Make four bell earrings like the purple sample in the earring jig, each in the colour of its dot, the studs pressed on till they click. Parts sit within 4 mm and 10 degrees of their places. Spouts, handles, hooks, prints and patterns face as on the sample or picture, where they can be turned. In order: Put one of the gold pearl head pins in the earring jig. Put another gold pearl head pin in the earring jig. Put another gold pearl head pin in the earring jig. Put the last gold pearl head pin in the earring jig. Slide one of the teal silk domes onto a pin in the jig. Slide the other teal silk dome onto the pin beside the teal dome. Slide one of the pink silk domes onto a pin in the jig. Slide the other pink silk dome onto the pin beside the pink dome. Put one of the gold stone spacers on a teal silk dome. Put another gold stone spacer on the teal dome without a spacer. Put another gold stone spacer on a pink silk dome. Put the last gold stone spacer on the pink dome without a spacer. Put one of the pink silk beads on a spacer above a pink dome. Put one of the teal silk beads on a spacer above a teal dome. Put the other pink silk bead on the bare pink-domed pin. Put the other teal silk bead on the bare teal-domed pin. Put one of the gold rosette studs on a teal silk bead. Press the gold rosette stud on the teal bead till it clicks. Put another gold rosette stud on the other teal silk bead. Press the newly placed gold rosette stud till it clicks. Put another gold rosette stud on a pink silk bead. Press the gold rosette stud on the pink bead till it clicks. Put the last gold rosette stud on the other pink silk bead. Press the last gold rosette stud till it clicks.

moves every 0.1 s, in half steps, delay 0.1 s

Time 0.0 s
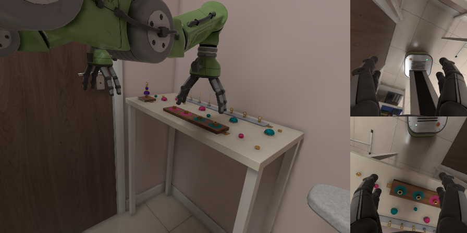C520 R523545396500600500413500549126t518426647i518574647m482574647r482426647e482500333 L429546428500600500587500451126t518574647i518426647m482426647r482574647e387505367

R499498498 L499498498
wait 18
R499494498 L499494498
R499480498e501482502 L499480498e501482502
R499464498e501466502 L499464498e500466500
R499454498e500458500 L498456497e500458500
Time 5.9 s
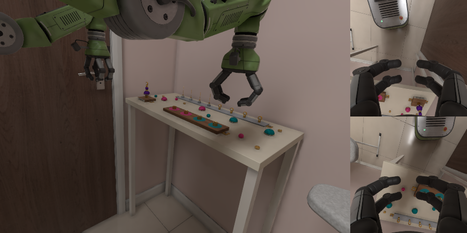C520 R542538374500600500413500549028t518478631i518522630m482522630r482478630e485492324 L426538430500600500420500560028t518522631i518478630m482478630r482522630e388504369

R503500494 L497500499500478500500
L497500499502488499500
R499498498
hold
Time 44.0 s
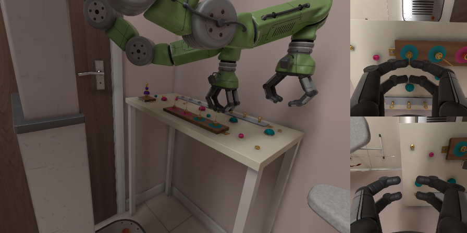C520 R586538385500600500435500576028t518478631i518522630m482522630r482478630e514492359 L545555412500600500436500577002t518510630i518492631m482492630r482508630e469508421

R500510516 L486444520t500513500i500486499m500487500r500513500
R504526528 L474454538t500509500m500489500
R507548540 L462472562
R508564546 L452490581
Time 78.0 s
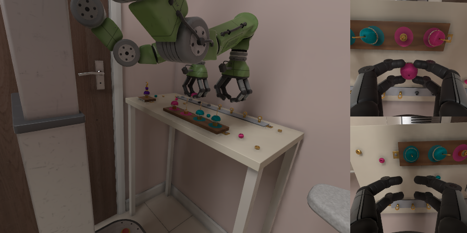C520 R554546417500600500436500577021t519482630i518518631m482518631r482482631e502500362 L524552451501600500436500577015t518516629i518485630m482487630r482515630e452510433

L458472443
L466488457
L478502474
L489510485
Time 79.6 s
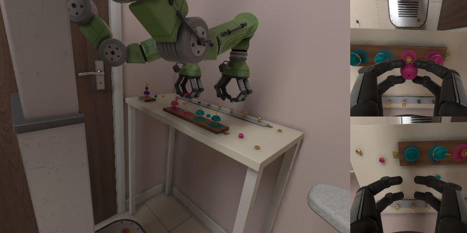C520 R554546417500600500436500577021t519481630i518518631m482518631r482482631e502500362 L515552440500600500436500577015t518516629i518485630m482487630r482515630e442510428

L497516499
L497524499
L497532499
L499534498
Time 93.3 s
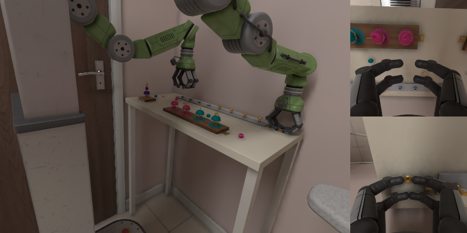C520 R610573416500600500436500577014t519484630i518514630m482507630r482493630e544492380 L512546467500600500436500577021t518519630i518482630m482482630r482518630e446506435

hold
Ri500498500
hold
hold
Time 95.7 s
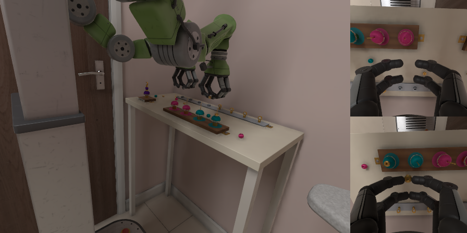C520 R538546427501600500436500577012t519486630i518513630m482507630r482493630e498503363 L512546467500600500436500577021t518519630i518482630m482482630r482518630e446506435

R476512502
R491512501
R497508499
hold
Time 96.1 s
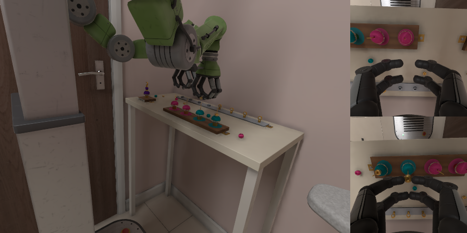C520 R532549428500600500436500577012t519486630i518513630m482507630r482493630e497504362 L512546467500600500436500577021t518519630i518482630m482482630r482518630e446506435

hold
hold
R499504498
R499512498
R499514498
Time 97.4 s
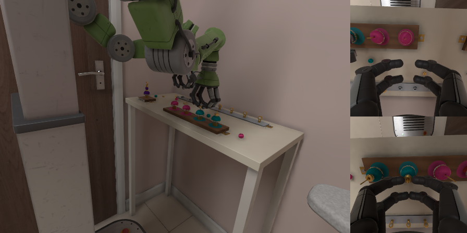C520 R532558428500600500436500577012t519486630i518513630m482507630r482493630e496507360 L512546467500600500436500577021t518519630i518482630m482482630r482518630e446506435

R499506498
hold
R497500499
hold
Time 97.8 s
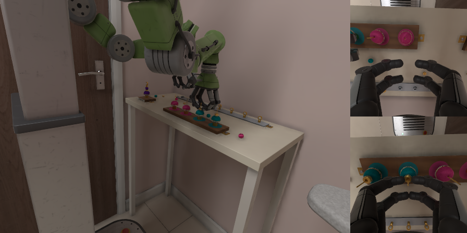C520 R532559428500600500436500577012t519486630i518513630m482507630r482493630e496508360 L512546467500600500436500577021t518519630i518482630m482482630r482518630e446506435

hold
R499500498
Ri500499500
Rt500499500i500501500m500501500r500499500
Rt500498500i500502500m500502500r500498500
Rt500497500i500503500m500503500r500497500
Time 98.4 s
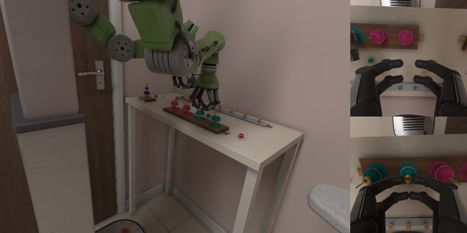C520 R532560428500600500436500577013t519485630i518514631m482508630r482492630e496508360 L512546467500600500436500577021t518519630i518482630m482482630r482518630e446506435

R499496498t500497500i500503500m500503500r500497500
R499488498t500496500i500505500m500509500r500490500 L498496504
R497478499t500501500i500501500m500506500r500494500 L493494511
R499462498t500498500i500503500m500508500r500492500 L487498529
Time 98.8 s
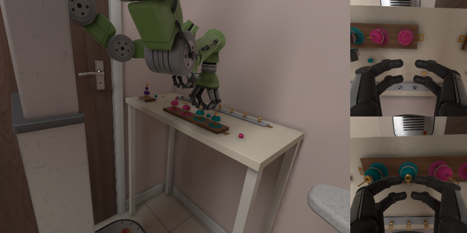C520 R532558428500600500436500577021t519481630i518518631m482514630r482486630e496508360 L512546468500600500436500577021t518519630i518482630m482482630r482518630e446506435

R502448496 L480506546
R516446491 L474516566
R530454485 L469526583
R552472474m500501500 L468530588
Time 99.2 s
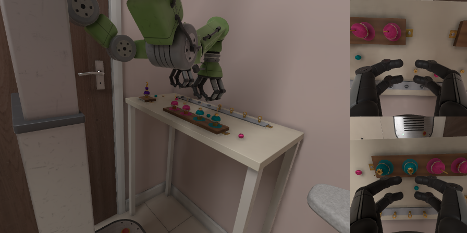C520 R534548427500600501436500577024t519480630i518520631m482519630r482481630e497504361 L508548479500600499436501577021t518519630i518482630m482482630r482518630e446506438

R569488467 L466530589
R574498464 L466530589
R568504465 L466530589
R548504475 L465530587
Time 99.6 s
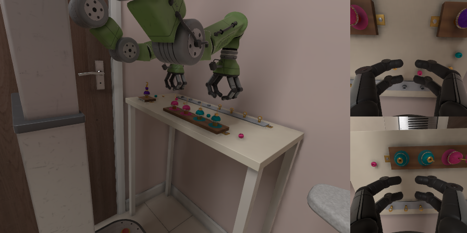C520 R549546420500600501436499577024t519480630i518520631m482520631r482480630e500501362 L501555499500600499436501577021t518519630i518482630m482482630r482518630e447507445

R528502484 L465530587
R511500491 L463530588
L465528587
L470526580
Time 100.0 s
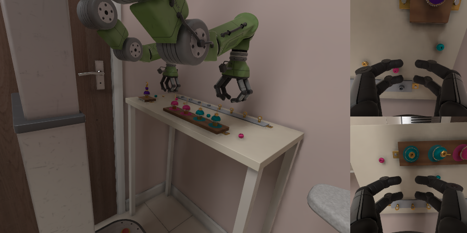C520 R554546417500600500436500577024t519480630i518520631m482520631r482480630e502501362 L494562518500600499436501577021t518519630i518482630m482482630r482518630e448506455

L475522568
L481516548
L488508528
L494502510
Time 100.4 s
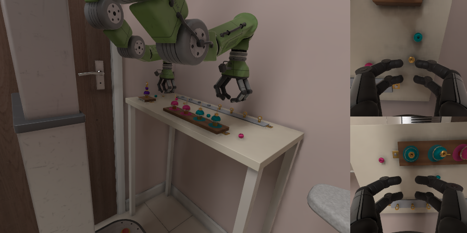C520 R554546417500600500436500577024t519480630i518520631m482520631r482480630e502501362 L489567532500600499436501577021t518519630i518482630m482482630r482518630e450504465

hold
hold
hold
hold
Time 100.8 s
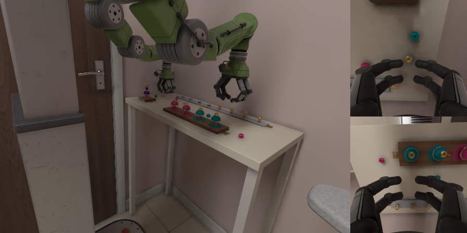C520 R554546417500600500436500577024t519480630i518520631m482520631r482480630e502501362 L489567532500600500436500577021t518519630i518482630m482482630r482518630e450503466

hold
hold
hold
R501498497 L500496496
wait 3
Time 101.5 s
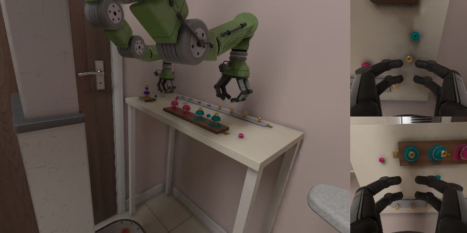C520 R554546417500600500436500577024t519480630i518520631m482520631r482480630e502501363 L489567532500600500436500577021t518519630i518482630m482482630r482518630e450503465

L502508499
L503518501
L503524501
L499524498t500497500i500502500m500502500r500497500
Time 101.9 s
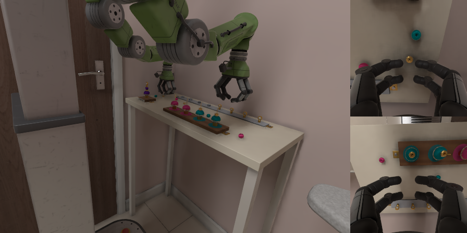C520 R554546417500600500436500577024t519480630i518520631m482520631r482480630e502501363 L489570533500600500436500577021t518519630i518482630m482482630r482518630e450503466

L498518497t500494500i500505500m500504500r500495500
L499510498m500504500
Lt500496500i500505500m500504500r500495500
Lt500502500i500500501m500504500r500495500
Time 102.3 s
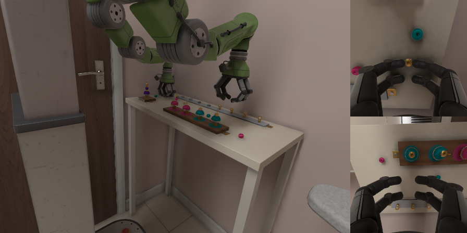C520 R554546417500600500436500577024t519480630i518520631m482520631r482480630e502501363 L489573533500600500436500577012t519514630i518485630m482485630r482514630e450504466

Li500499500m500504500r500495500
Lm500504500r500495500
L498502497m500504500r500495500
L498504497m500504500r500496500
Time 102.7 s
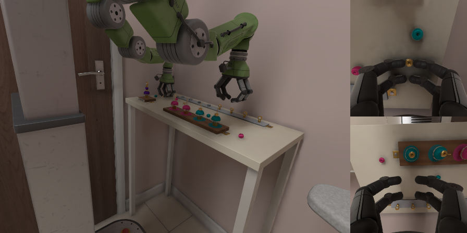C520 R554546417500600500436500577024t519480630i518520631m482520631r482480630e502501363 L489573533500600500436500577014t518516630i518486630m482490630r482508630e450504466

Lm500504501r500497501
Lm500504501
Lt500498500i500501500m500501500r500499500
hold
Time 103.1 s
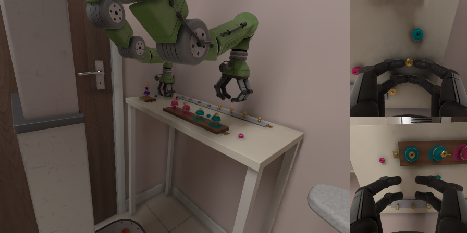C520 R554546417500600500436500577024t519480630i518520631m482520631r482480630e502501363 L489573533501600500436500577015t518516630i518485630m482493631r482506631e450504466

hold
hold
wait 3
L498496497
L499486494
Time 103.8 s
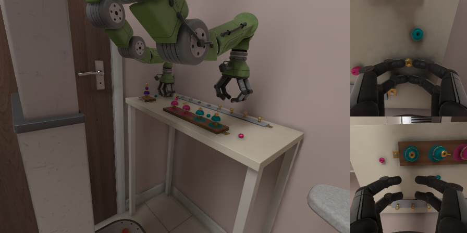C520 R554546417500600500436500577024t519480630i518520631m482520631r482480630e502501363 L489573533500600500436500577012t518514630i518486630m482492630r482506630e450504466

L501470486
L506458471t500499500r500498499
L511456447
L516458428
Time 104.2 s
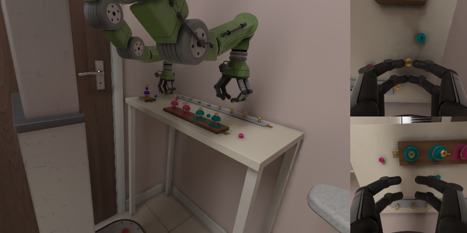C520 R554546417500600500436500577024t519480630i518520631m482520631r482480630e502501363 L490567528501600500436500576012t518514630i518486630m482492631r482506631e449505463

L517464414i500502500
L522470406m500502499
L521472405
L521472405
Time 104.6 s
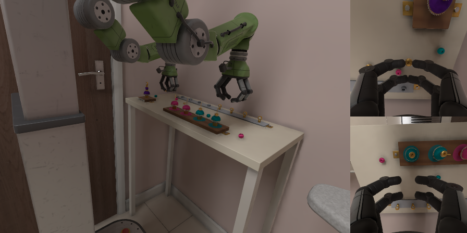C520 R554546417500600500436500577024t519480630i518520631m482520631r482480630e502501363 L494560510500600501436500577012t518514630i518486631m482492631r482506631e447508451

L521472405
L523472404
L522472402
L520472403
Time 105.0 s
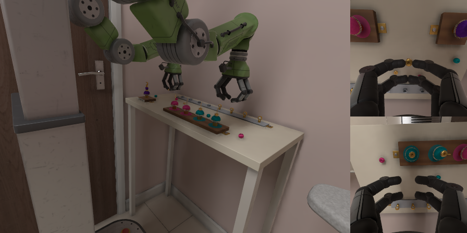C520 R554546417500600500436500577024t519480630i518520631m482520631r482480630e502501363 L499554490500600501436500576011t518514630i518486631m482492631r482506631e443509441

L521472405
L522472406
L520478410
L517484421
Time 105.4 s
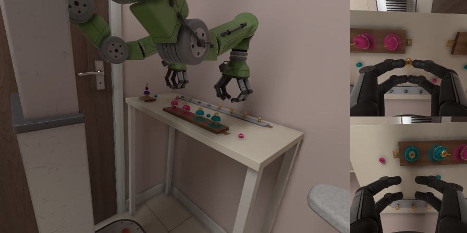C520 R554546417500600500436500577024t519480630i518520631m482520631r482480630e502501363 L503547470500600501436500577011t518514630i518486631m482492631r482506631e440508434

L513496439
L508508458
L504514479
L500512493
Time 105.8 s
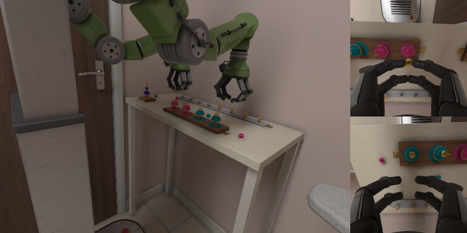C520 R554546417500600500436500577024t519480630i518520631m482520631r482480630e502501363 L506548458500600500436500577011t518514630i518486631m482492631r482506631e438509430

Le500492500
L497502499
hold
hold
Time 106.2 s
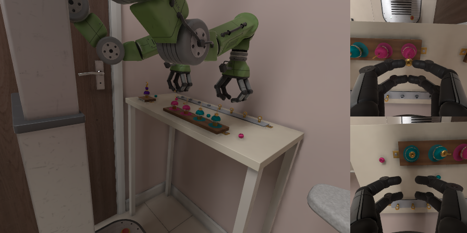C520 R554546417500600500436500577024t519480630i518520631m482520631r482480630e502501363 L506549458500600500436500577011t518514630i518486631m482492631r482506631e438509430

L497506499
L498512501
L498512501
L497512499
L499514498
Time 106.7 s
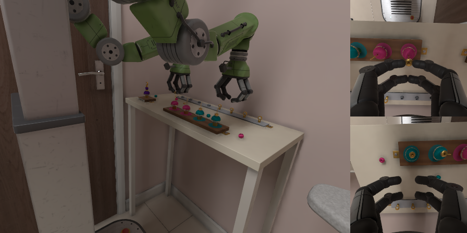C520 R554546417500600500436500577024t519480630i518520631m482520631r482480630e502501363 L506551458500600500436500577011t518514630i518486631m482492631r482506631e437510430

L499516498
L499518498
L497522499
L497522499
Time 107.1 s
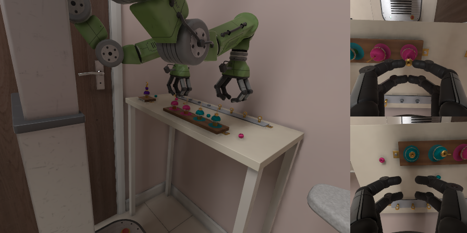C520 R554546417500600500436500577024t519480630i518520631m482520631r482480630e502501363 L506555458500600500436500577011t518514630i518486631m482492631r482506631e437512430

L499520498
L499514498
L497508499
hold
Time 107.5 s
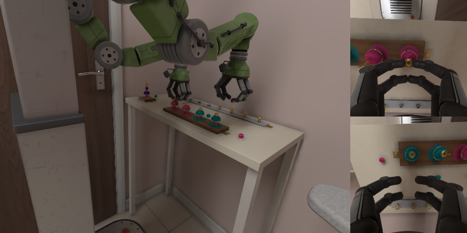C520 R554546417500600500436500577024t519480630i518520631m482520631r482480630e502501363 L506559458500600500436500577011t518514630i518486631m482492631r482506631e436513430

hold
L499498498t500499500
hold
hold
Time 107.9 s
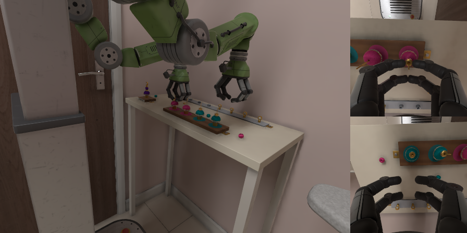C520 R554546417500600500436500577024t519480630i518520631m482520631r482480630e502501363 L506560458500600500436500577011t518514630i518486631m482492631r482506631e436513430

L499500498t500500499i500501500m500501500r500499500
Lt500501500i500499500m500499500r500501500
Lt500502500i500498500m500498500r500502500
Lt500502500i500497500m500498500r500502500
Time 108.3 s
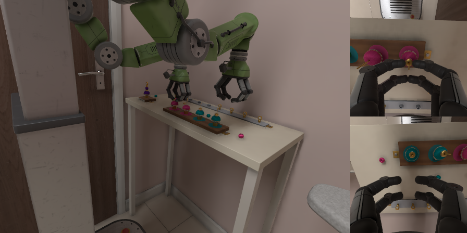C520 R554546417500600500436500577024t519480630i518520631m482520631r482480630e502501363 L506560458500600500436500577012t518514630i518486631m482492631r482506631e436513430

L497498499t500503500i500497500m500497500r500503500
L498496501t500505500i500495500m500491500r500511500
L498488501t500502500i500497500
L500480500i500499500
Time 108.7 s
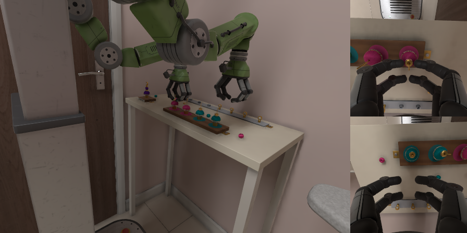C520 R554546417500600500436500577024t519480630i518520631m482520631r482480630e502501363 L506559458500600500436500577019t518518631i518482631m482488631r482510631e436513430

L501470506
L505468516
L512480537
L520498558
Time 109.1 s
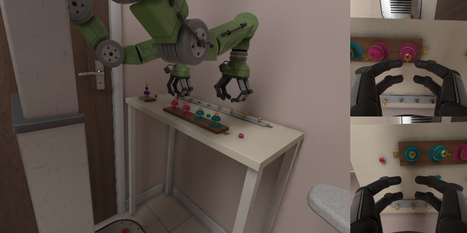C520 R554546417500600500436500577024t519480630i518520631m482520631r482480630e502501363 L507554460501600500436500577021t518518631i518481631m482482631r482518631e438511431

L527518574
L530534584
L532540590
L531538589
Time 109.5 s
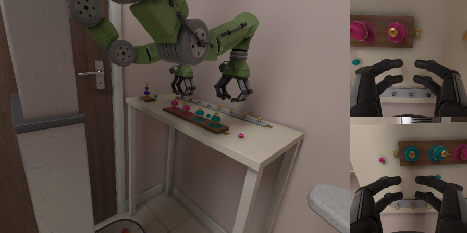C520 R554546417500600500436500577024t519480630i518520631m482520631r482480630e502501363 L512557475500600499436500577021t518518631i518481631m482482631r482518631e447510438

L527534579502500499500
L523530568
L516520548
L510512529
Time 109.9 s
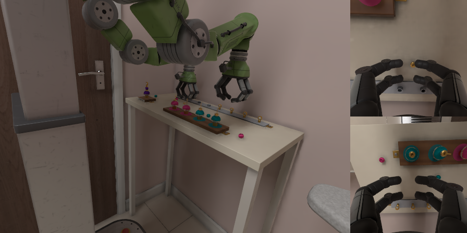C520 R554546417500600500436500577024t519480630i518520631m482520631r482480630e502501363 L519565492499600499436500577021t518518631i518481631m482482631r482518631e457508448

L503506512
hold
hold
L499508503
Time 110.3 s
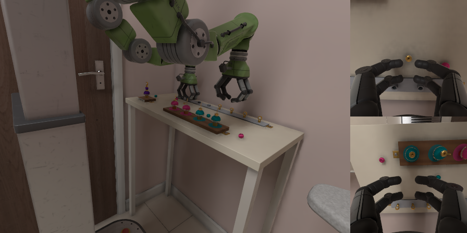C520 R554546417500600500436500577024t519480630i518520631m482520631r482480630e502501362 L520567497500600500436500577021t518518631i518481631m482482631r482518631e459507450

L502518508
L501524506
L499524503t500497500i500503500m500503500r500497500
L497518499t500494500i500505500m500505500r500495500
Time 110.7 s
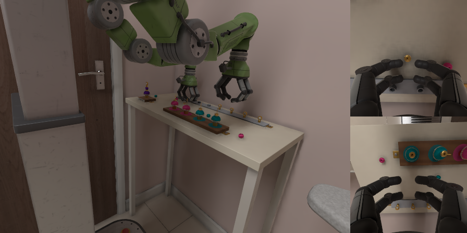C520 R554546417500600500436500577024t519480630i518520631m482520631r482480630e502501363 L521571498500600500436500577021t518518631i518481631m482482631r482518631e459507451

L497510499i500505500m500505500r500495500
Lt500496500i500505500m500505500r500495500
Lt500497500i500505500m500505500r500495500
L499502498i500505500m500505500r500495500
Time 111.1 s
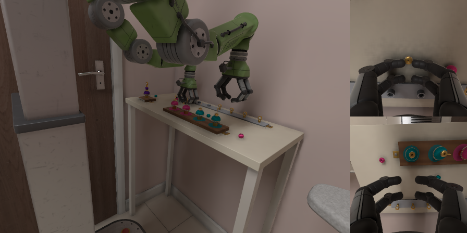C520 R554546417500600500436500577024t519480630i518520631m482520631r482480630e502501362 L521573498500600500436500577010t519513631i518486631m482487631r482513631e459508451

Lt500502500i500499500m500505500r500495500
L497504499i500499500m500505500r500495500
Lt500501500i500501500m500502500r500498500
L496504498t500499500i500502500m500500499r500500499
